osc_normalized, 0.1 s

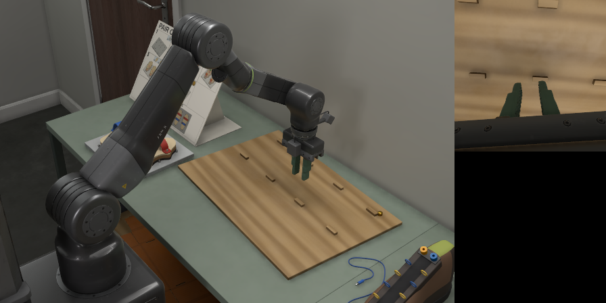R 684 -11 98, 0 1 -100, 5 -100 -1, 25. Base. Camera -298 -968 1071, 50 66 -55, 79 -61 -1

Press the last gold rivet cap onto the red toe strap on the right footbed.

[0.090, -0.149, 0.001, 0.004, 0.007, -0.174, 0.54, 0.000, 0.000, 0.000]
